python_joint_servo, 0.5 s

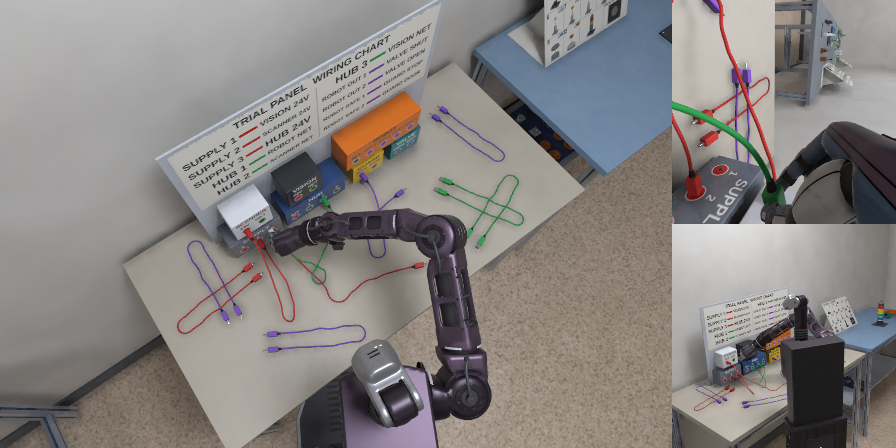R joints 112 2 -125 90 12 10 36, 490 212 173, 58 47 -67, -64 77 -2, 3, tips 13 28 104, 13 49 105, 6 37 53, -9 36 47, -19 35 43. Torso joints 657. Base. Camera 41 86 1322, 38 -3 -92, -9 -100 -1
arm.servo_j([1.951, 0.043, -2.179, 1.565, 0.201, 0.174, 0.620])
arm.gripper.move(0.003)
arm.move_thumb(0.013, 0.028, 0.104)
arm.move_index(0.013, 0.049, 0.105)
arm.move_middle(0.006, 0.037, 0.053)
arm.move_ring(-0.009, 0.036, 0.047)
arm.move_little(-0.019, 0.035, 0.043)
torso.move(0.657)
base.move(0.000, 0.000, 0.000)

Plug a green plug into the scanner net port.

arm.servo_j([1.881, 0.004, -2.182, 1.467, 0.181, 0.210, 0.597])
arm.gripper.move(0.000)
arm.move_thumb(0.014, 0.038, 0.101)
arm.move_index(0.015, 0.038, 0.101)
arm.move_little(-0.018, 0.034, 0.044)
